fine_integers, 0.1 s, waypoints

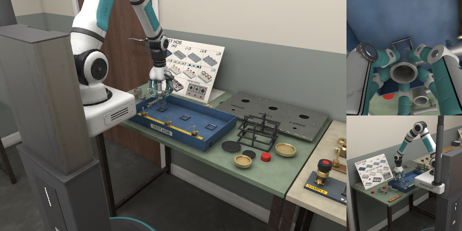R 487 72 88, -1 0 -100, -31 95 0, 31, tips 0 -24 146, 22 -7 146, 13 19 146, -14 19 146, -23 -8 146. Base. Camera -418 -760 632, 68 57 -47, 63 -77 -3
48672,7235,8815,4910,-30946,41,3111,0,-2378,14559,2195,-747,14649,1343,1895,14596,-1410,1899,14630,-2348,-791,14628,0,0,0

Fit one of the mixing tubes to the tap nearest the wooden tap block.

48708,7318,6335,4884,-30959,34,1678,0,-1156,13938,163,-1,13508,244,206,13501,-211,104,13531,-265,-96,13533,-17,-13,3
